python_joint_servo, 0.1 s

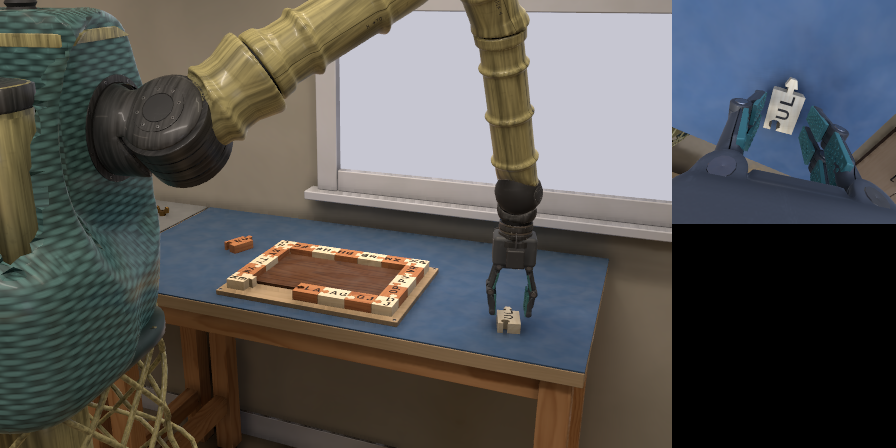R joints 138 42 -26 106 -26 -20 149, 524 -671 51, 0 0 -100, 14 -99 0, 55. Torso joints 717. Base. Camera -841 -752 678, 90 29 -33, 30 -95 -1
arm.servo_j([2.405, 0.732, -0.449, 1.842, -0.450, -0.355, 2.605])
arm.gripper.move(0.055)
torso.move(0.717)
base.move(0.000, 0.000, 0.000)

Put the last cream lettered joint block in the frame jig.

arm.servo_j([2.401, 0.733, -0.447, 1.841, -0.451, -0.353, 2.605])
